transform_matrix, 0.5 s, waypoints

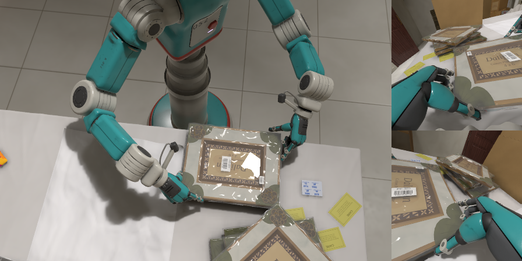R 379 -270 35, 6 53 -85, 100 -8 2, 51, tips 6 -12 79, 10 70 82, 4 29 49, -7 26 44, -14 26 40. L 422 -44 34, -26 -59 -77, -91 41 -1, 49, tips 10 9 81, 8 -71 81, 4 -29 50, -7 -26 44, -14 -25 40. Camera 548 -388 849, -31 24 -92, 62 79 0
right matrix: 0.061 0.996 0.057 0.379 0.846 -0.082 0.527 -0.270 0.530 0.016 -0.848 0.035; gripper: 0.051; thumb: 0.006 -0.012 0.079; index: 0.010 0.070 0.082; middle: 0.004 0.029 0.049; ring: -0.007 0.026 0.044; little: -0.014 0.026 0.040
left matrix: -0.325 -0.911 -0.255 0.422 -0.697 0.413 -0.586 -0.044 0.639 -0.012 -0.769 0.034; gripper: 0.049; thumb: 0.010 0.009 0.081; index: 0.008 -0.071 0.081; middle: 0.004 -0.029 0.050; ring: -0.007 -0.026 0.044; little: -0.014 -0.025 0.040

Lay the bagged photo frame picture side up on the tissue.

right matrix: 0.068 0.996 0.058 0.371 0.850 -0.089 0.519 -0.277 0.522 0.014 -0.853 0.035; gripper: 0.036; thumb: 0.024 0.006 0.083; index: 0.011 0.069 0.082; middle: 0.005 0.029 0.049; ring: -0.006 0.026 0.044
left matrix: -0.334 -0.905 -0.264 0.413 -0.688 0.425 -0.589 -0.055 0.645 -0.015 -0.764 0.035; gripper: 0.033; thumb: 0.011 0.005 0.082; index: 0.018 -0.061 0.084; middle: 0.004 -0.028 0.050
